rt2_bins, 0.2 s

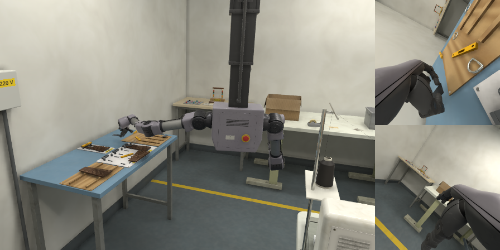R 549 -300 132, 47 0 -88, 88 0 47, 96, tips 15 -12 123, 26 105 124, 5 106 125, -16 106 122, -40 102 103. L 441 870 48, 22 46 -86, -97 8 -21, 10, tips 15 -28 109, 22 -62 110, 5 -45 63, -12 -43 57, -28 -40 51. Base. Camera -1655 91 773, 95 12 -28, 12 -99 1

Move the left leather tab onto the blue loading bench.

0 128 128 128 128 128 128 0 128 128 128 128 128 128 128 128 128 128 128 128 128 128 128 121 138 129 128 130 157 255 128 128 128 127 129 127 128 128 128 128 127 127 128 128 128 128 128 128
